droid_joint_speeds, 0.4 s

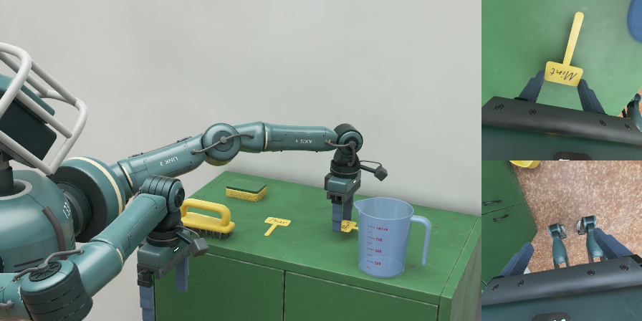R joints 105 9 -81 100 -73 98 -87, 350 40 996, 0 0 -100, 0 -100 0, 110. L joints -64 134 13 26 -31 86 -37, 491 632 937, 0 -1 -100, -2 -100 1, 61. Torso joints 297. Camera 1022 -1065 1747, -40 85 -35, 90 43 1

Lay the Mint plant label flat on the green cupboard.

[0.00, 0.00, 0.00, 0.00, 0.00, 0.00, 0.00, 0.00, 0.03, -0.03, -0.02, 0.03, -0.01, -0.01, 0.02, 0.47, 0.000]
